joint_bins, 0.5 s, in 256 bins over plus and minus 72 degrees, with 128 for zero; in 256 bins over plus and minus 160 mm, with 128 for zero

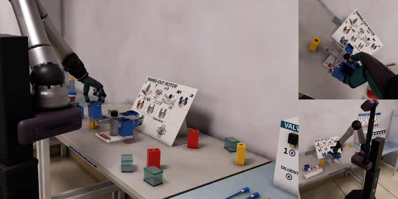R joints -83 33 -52 126 -31 16 80, 416 159 189, -3 -12 -99, 97 -24 0, 36, tips 16 23 124, 24 74 125, 6 74 125, -10 43 56, -22 42 51. Torso joints 754. Base. Camera -640 -1048 589, 75 62 -23, 64 -77 3

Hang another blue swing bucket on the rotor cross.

129 131 129 128 129 125 129 57 128 128 128 128 128 128 128 128 128 128 128 128 128 128 128 128 128 128 128
